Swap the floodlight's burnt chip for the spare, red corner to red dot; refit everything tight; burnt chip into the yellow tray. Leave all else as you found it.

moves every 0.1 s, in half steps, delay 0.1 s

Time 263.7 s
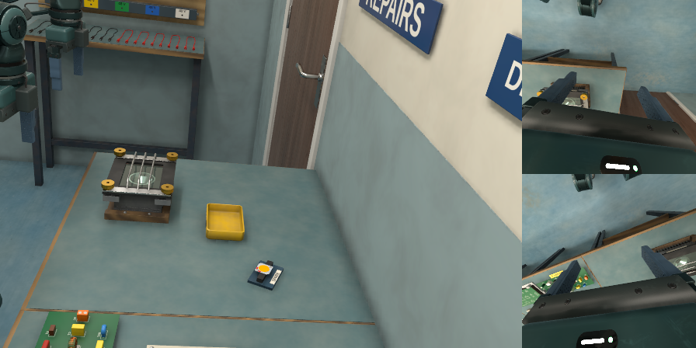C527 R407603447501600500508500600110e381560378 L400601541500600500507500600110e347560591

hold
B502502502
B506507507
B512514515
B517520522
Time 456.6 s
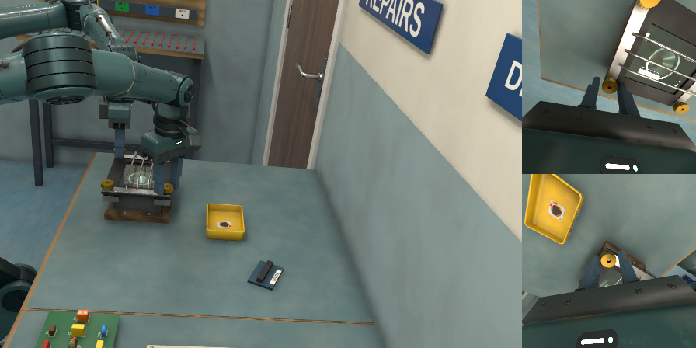C527 R468633486500600500446500416032e439555421 L435634524500600500532500405033e394570586

R500500500500384500500 L500500500500384502500e500486496
R500502500502384500500 L500500500500384502500
R500500500502384500500 L500500500500384502500
R500500500500384500500e504512496 L500500500500384502500e498486498
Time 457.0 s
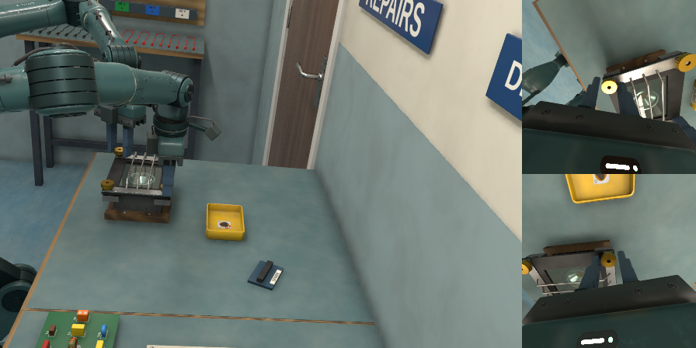C527 R468633486500600500531500405032e440560419 L435634524500600500593500464033e394567585

R500500500500386500500 L500500500500384502500
R500500500500384502500 L500500500500384502500e499482494
R500502500500384502500 L500500500500384502500
R500500500502384502500 L500500500500384502500
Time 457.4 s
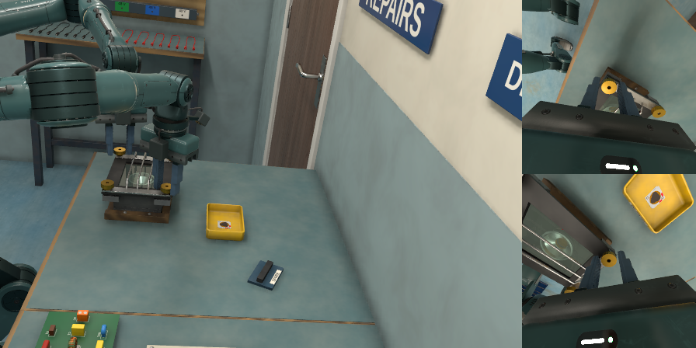C527 R468633486500600500597500474032e441564418 L435634524500600500581500559033e394563584

R500500500502384500500e502508496 L500500500500384502500e498486496
R500500500502384500500 L500500500500384502500
R500500500500384500500 L500500500500384502500e497480494
R500500500500384502500 L500500500500384500500
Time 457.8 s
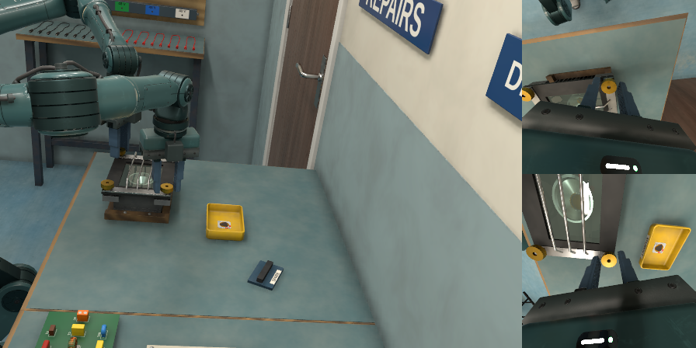C527 R468633486500600500587500549032e441566417 L435634524500600500516500599033e394561583

R500500500500382502500 L500500500500382502500
R500500500502384500500e502508498 L500500500500384502500e499482492
R500500500502384500500 L500502500500384502500
R500500500500384500500 L498500500500384502500e497478490
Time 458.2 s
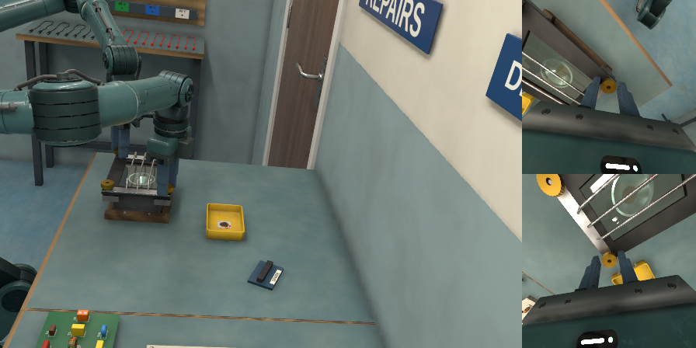C527 R468633486500600500517500599032e442568416 L435634524500600500434500575033e393557582

R500500500500392500485 L500500500500392500485
R500500500500432502500 L500500500500434500500
L500500500500478500500
R500500500500498500500
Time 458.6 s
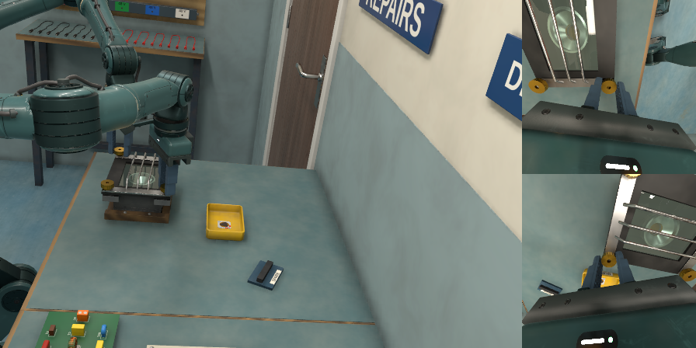C527 R468633486500600500447500585025e442570416 L435634524500600500401500512025e393554580

R500500500500508500500 L498500500500508500500
R500500500500548500500 L498500500500548500500
R500500500500594498490e498488502 L498500500500592500490e501512508
R500500500498612498500 L500500500500614498500
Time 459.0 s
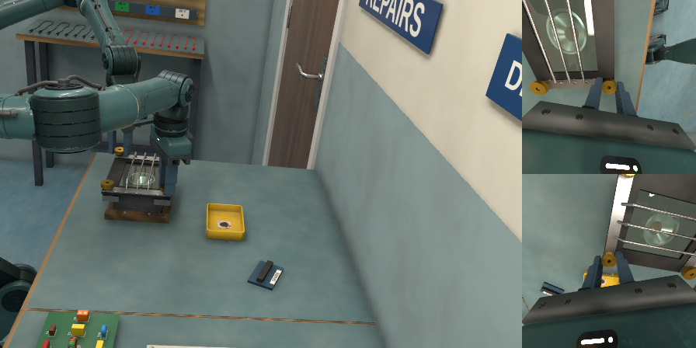C527 R468633486500600500460500592024e442570416 L435634524500600500403500526025e393555580

R500500500498616500500 L500500500500618498500
R500500500498616500500e498486504 L500500500500618498500e501520510
R500500498498616500500 L500500500498616498500
R500500498498616500500 L500500500498616498500e499516510
